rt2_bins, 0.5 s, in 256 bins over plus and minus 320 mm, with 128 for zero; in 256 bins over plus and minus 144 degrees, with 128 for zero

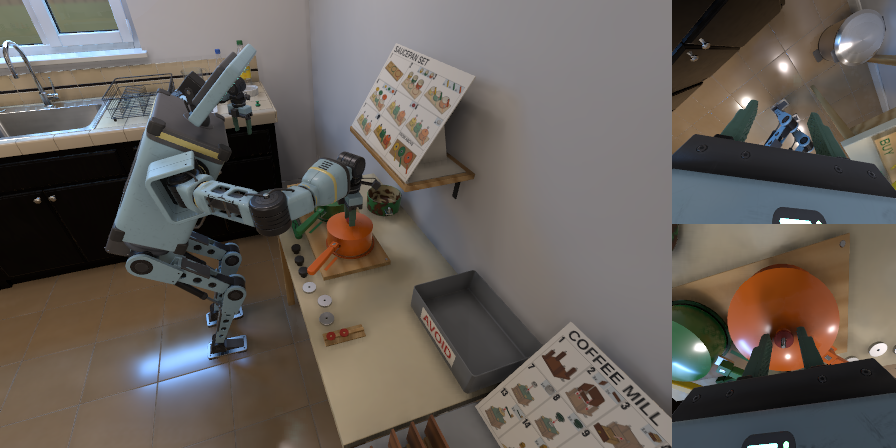R 566 -364 888, 0 0 -100, -2 -100 0, 36. L 300 424 935, -1 0 -100, 66 -75 -1, 70. Base. Camera 230 -1246 1602, 24 75 -62, 95 -31 -1

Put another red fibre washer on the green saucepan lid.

0 111 108 138 128 128 128 158 128 128 128 128 128 128 92 128 128 128
